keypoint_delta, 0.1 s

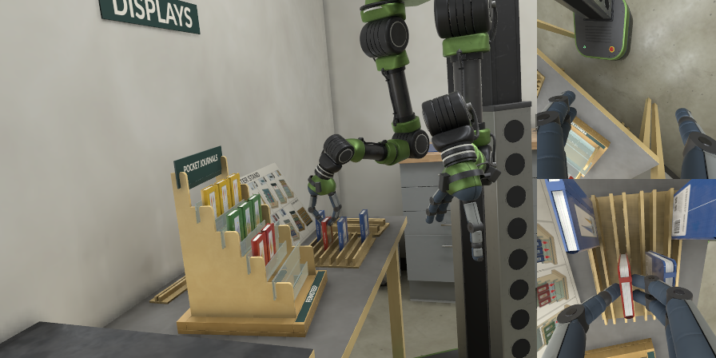R 143 398 1513, 4 100 -1, 92 -4 -38, 10, tips 0 -14 146, 12 13 147, -12 13 147. L 337 298 926, -5 97 26, 19 26 -95, 126, tips 0 75 145, 12 -74 147, -12 -74 147. Base. Camera 504, -2 16 99, 99 11 0

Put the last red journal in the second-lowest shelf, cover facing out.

R500495500510499496491500503t500510496i500492497m500492497 L500500500 B500500500
